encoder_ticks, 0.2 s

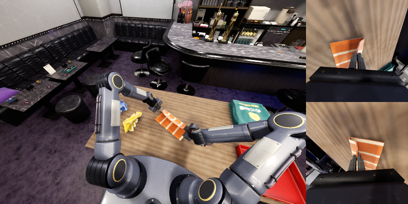R joints 27 54 31 132 35 -48 58, 440 -143 97, 56 11 -82, -77 45 -46, 3. L joints 5 56 6 91 10 19 42, 569 80 97, 25 -46 -85, 77 -45 46, 3. Torso joints 589. Base. Camera 49 19 819, 62 16 -76, 25 -97 0
2356,2666,2398,3547,2447,1507,2708,3,2105,2690,2116,3078,2167,2269,2521,3,589,0,0,2048

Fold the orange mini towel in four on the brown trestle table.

2353,2734,2387,3570,2368,1403,2751,6,2175,2699,2172,3126,2163,2193,2461,0,589,0,0,2048
